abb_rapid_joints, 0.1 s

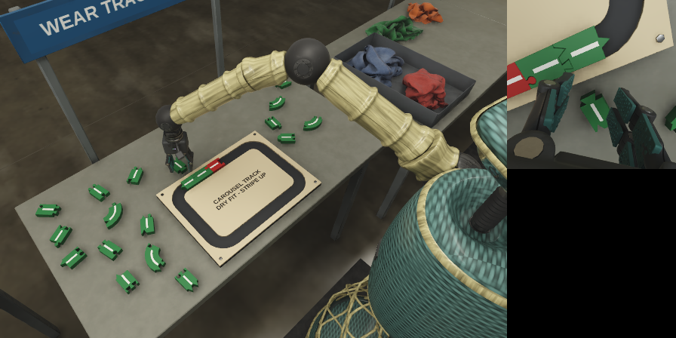R joints 122 2 16 70 -18 -55 -100, 923 -116 68, 0 0 -100, 89 47 -1, 57. Torso joints 636. Base. Camera 330 548 1090, 26 -57 -78, -91 -41 0
MoveAbsJ [122.1,1.9,16.0,70.2,-17.9,-54.7,-100.0], vmax, fine, tool0;
g_MoveTo 56.9;
Set_torso [636.1];
Set_base [0.0,0.0,0.0];

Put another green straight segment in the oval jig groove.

MoveAbsJ [118.9,4.7,19.8,65.1,-23.3,-58.1,-118.4], vmax, fine, tool0;
